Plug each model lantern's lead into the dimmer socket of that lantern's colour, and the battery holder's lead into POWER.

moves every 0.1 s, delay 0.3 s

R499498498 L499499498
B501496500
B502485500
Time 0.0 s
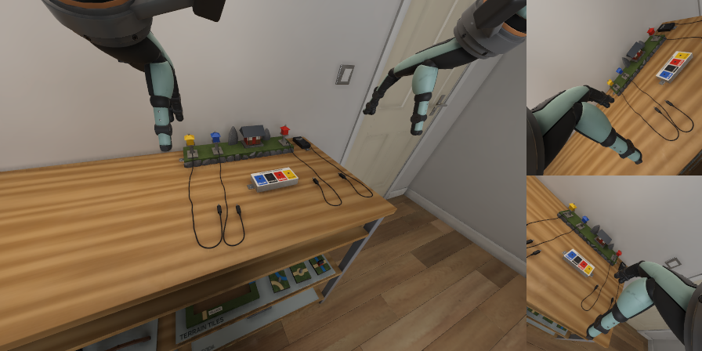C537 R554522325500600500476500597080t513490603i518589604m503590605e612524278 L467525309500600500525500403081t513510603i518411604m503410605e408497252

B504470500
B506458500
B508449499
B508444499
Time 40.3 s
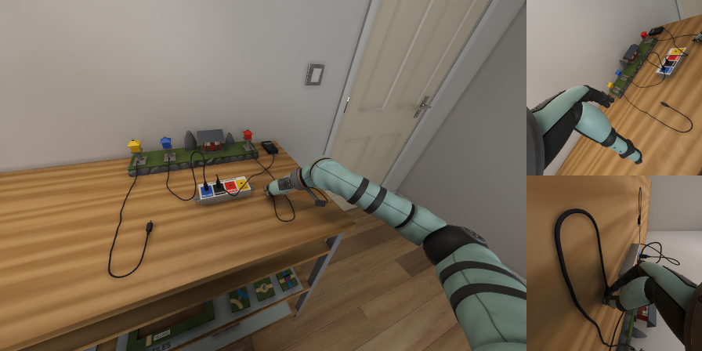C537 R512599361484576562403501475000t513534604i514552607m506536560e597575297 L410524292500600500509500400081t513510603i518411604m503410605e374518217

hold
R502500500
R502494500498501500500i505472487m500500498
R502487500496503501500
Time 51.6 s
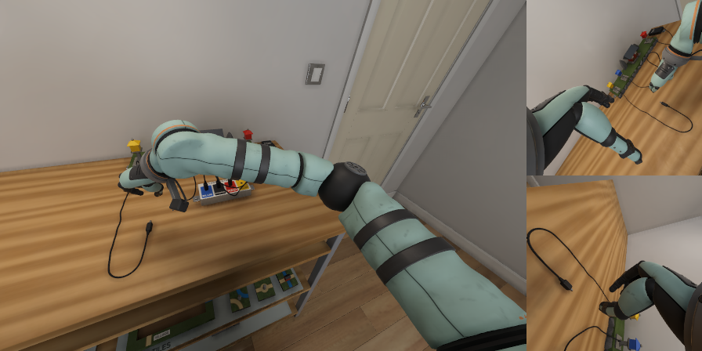C537 R435574325482587546402488485012t513522604i513557605m505537562e537551311 L410524292500600500509500400081t513510603i518411604m503410605e374517217

R500526497506496498500
R501515499
R501506499
R501501498500500500500
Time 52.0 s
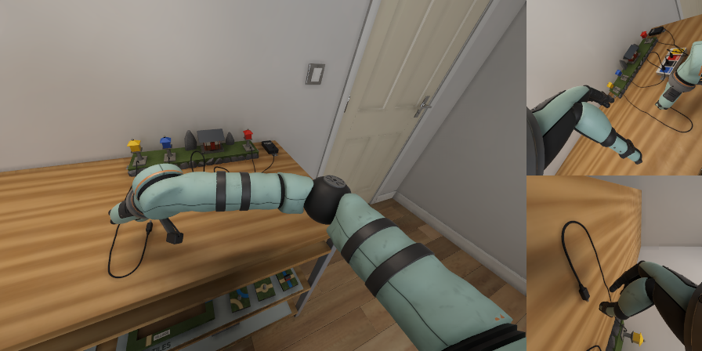C537 R430589321482578560404500471012t513522604i513557605m505537562e532558310 L410524292500600500509500400081t513510603i518411604m503410605e374517217

hold
hold
hold
hold
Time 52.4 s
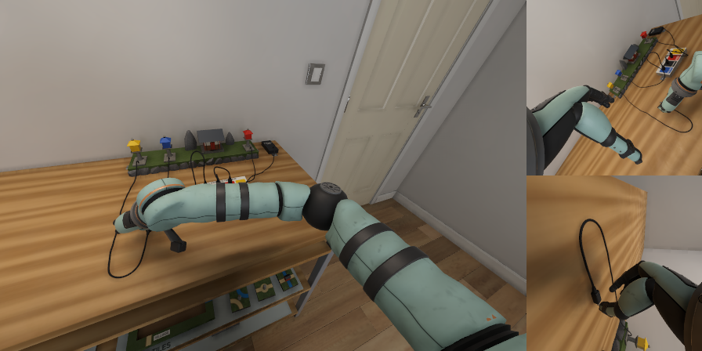C537 R430594321481577561405501470012t513522604i513557605m505537562e532561309 L410524292500600500509500400081t513510603i518411604m503410605e374517217

R502498500
hold
R501498500
hold
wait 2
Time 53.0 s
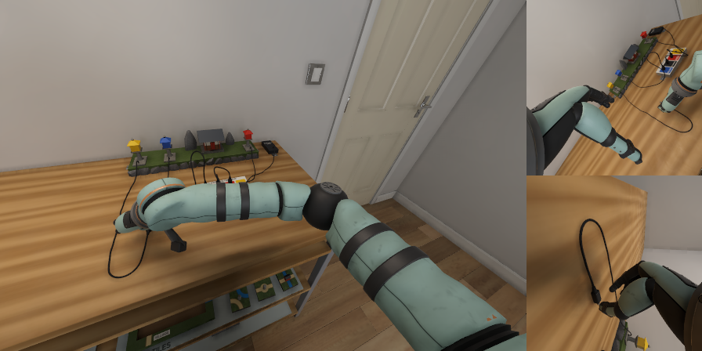C537 R430593321481577561405501470012t513522604i513557605m505537562e532561309 L410524292500600500509500400081t513510603i518411604m503410605e374517217

R501505499
R501511499
R501512499
R502511499500501500500
R502506499
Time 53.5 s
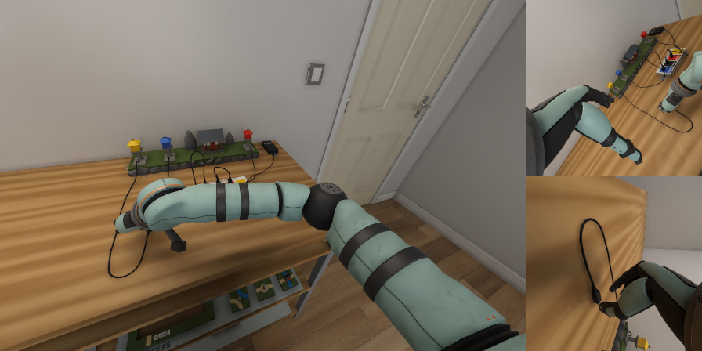C537 R430595321481577561405501470012t513522604i513557605m505537562e532562309 L410524292500600500509500400081t513510603i518411604m503410605e374517217

R501501499
hold
hold
Rt500502500i500498500
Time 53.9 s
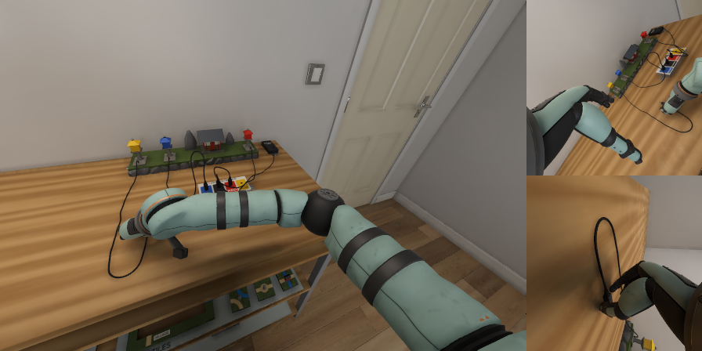C537 R430599321482577561404501470012t513522604i513557605m505537562e532565309 L410524292500600500509500400081t513510603i518411604m503410605e374517217

Rt500504500i500496500
hold
Rt501504500i501495500
Rt501504500i501494500
Rt500504500i501494500
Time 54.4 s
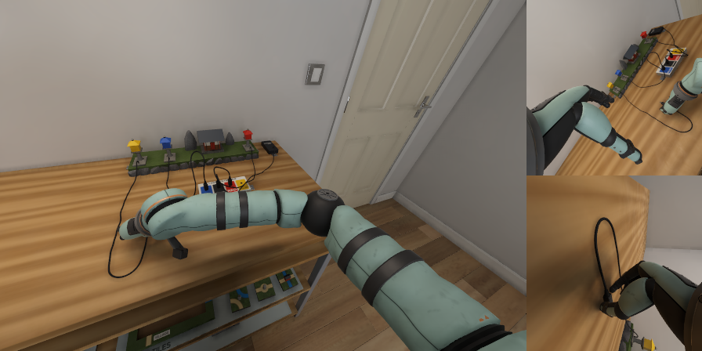C537 R429599321482577561404501470009t512524604i512556605m505537562e532565309 L410524292500600500509500400081t513510603i518411604m503410605e374517217

Rt500504500i501492499
Rt500504500i501491499
Rt500504500i501491499
Rt500501500
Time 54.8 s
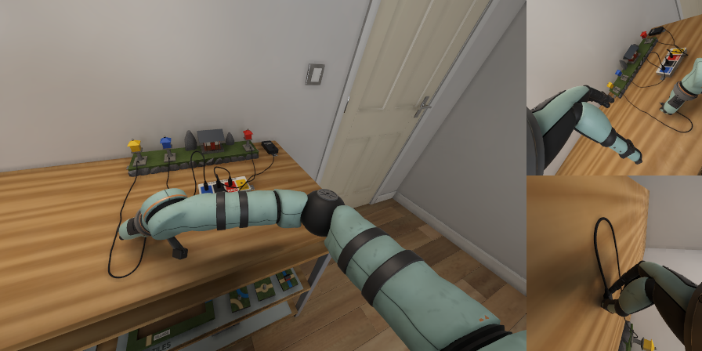C537 R429599321481577561405501470005t513528604i512555606m505537562e532565309 L410524292500600500509500400081t513510603i518411604m503410605e374517217

Rt501507498i502487496
Rt502516493i504479491m500500497
Rt502522490i505474488
hold
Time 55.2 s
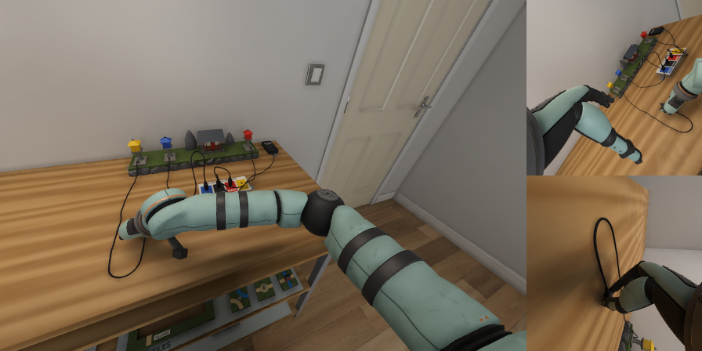C537 R429599321481577561405501470001t513531605i512553607m505537562e532565309 L410524292500600500509500400081t513510603i518411604m503410605e374517217

Ri505474488m500500497
Rt503520491
hold
R502500501m500500498
